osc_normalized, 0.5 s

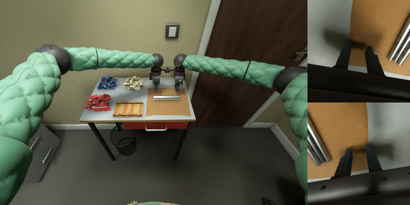R 858 -167 825, 0 0 -100, 100 0 0, 28. L 860 -17 825, 0 0 -100, -100 0 0, 30. Base. Head 0 46. Camera 147 -2 1418, 69 0 -73, 0 -100 0

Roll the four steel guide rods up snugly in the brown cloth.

[0.000, -0.008, -0.011, 0.000, 0.000, 0.000, 0.49, 0.001, -0.002, -0.009, 0.000, 0.000, 0.000, 0.45, 0.000, 0.000, 0.000, 0.000, 0.000]
